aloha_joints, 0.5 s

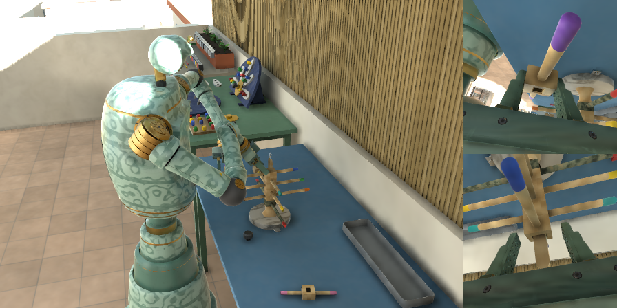R joints 57 4 -79 114 61 -128 116, 411 74 239, 61 17 -77, -28 96 -2, 60. L joints 62 85 -109 123 115 -31 -72, 247 266 106, 3 -64 -77, 100 5 -1, 39. Torso joints 364. Base. Camera 376 -1483 1058, -5 90 -44, 100 4 -3
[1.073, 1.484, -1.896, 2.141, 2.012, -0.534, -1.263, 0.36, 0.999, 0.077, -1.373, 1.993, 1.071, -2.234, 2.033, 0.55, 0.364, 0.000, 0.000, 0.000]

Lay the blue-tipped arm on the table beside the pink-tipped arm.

[0.890, 1.404, -1.901, 1.947, 2.285, -0.432, -1.740, 0.27, 1.007, 0.088, -1.404, 1.913, 0.974, -2.077, 1.946, 0.55, 0.364, 0.000, 0.000, 0.000]
